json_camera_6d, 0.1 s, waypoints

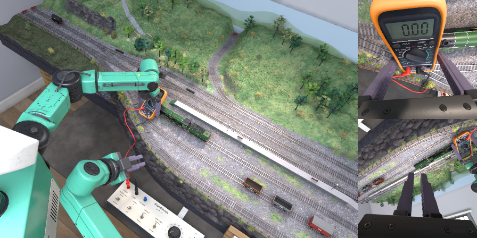R -124 134 838, 44 -3 90, -38 -91 16, 13. L -133 -45 1184, -9 63 77, 83 47 -29, 80. Camera 936, 9 -63 -77
{"right": {"position": [-0.124, 0.134, 0.838], "rotation": [-0.812, 0.411, 0.413, -0.380, -0.911, 0.160], "gripper": 0.013}, "left": {"position": [-0.133, -0.045, 1.184], "rotation": [0.548, -0.618, 0.564, 0.832, 0.475, -0.288], "gripper": 0.080}}

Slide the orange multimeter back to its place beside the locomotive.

{"right": {"position": [-0.124, 0.134, 0.838], "rotation": [-0.810, 0.416, 0.413, -0.386, -0.909, 0.157], "gripper": 0.013}, "left": {"position": [-0.134, -0.069, 1.142], "rotation": [0.545, -0.619, 0.565, 0.833, 0.473, -0.286], "gripper": 0.080}}
